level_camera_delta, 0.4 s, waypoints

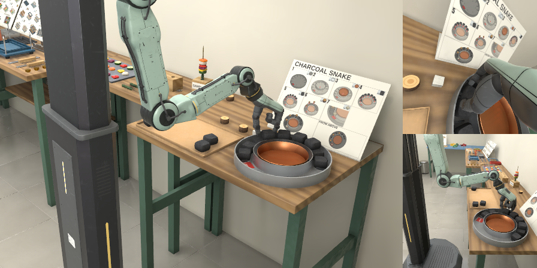R 271 771 1672, 1 100 0, 96 0 27, 30, tips 19 22 149, 19 89 150, 8 54 76, -13 51 68. Base. Camera 836, 1 43 90, 100 -3 0

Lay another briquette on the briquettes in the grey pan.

R475473501497497500501t500500500i500500500m500500507r500499506 B500500500
